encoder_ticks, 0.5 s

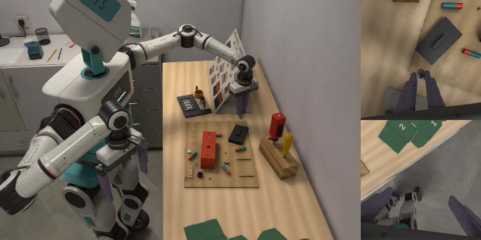R joints 125 69 -91 119 -63 111 -104, 330 -310 301, 0 0 -100, -36 -93 0, 128. L joints 100 52 -111 72 -80 79 -26, 543 404 83, 1 0 -100, -68 -73 0, 18. Torso joints 394. Base. Camera 722 -875 1094, -27 72 -64, 94 34 -3
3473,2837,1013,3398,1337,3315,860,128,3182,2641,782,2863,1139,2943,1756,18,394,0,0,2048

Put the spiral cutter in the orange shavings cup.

3474,2836,1013,3398,1338,3315,862,128,3302,2720,809,2949,1139,3080,1779,9,394,0,0,2048
